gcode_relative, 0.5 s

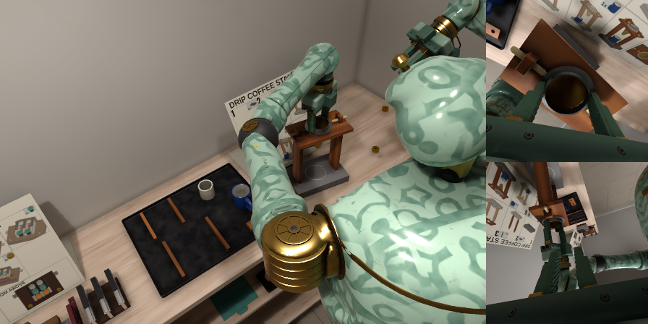R 509 -223 1237, -9 81 -58, -99 -12 0, 22. L 533 -9 1094, -1 -1 -100, 59 -81 1, 62. Base. Camera -245 354 1824, 68 -11 -72, -25 -96 -9

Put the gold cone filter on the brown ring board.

T2 G91 G1 X0.3 Y0.2 Z-4.3 A0.0 B0.0 C0.0 S84.3
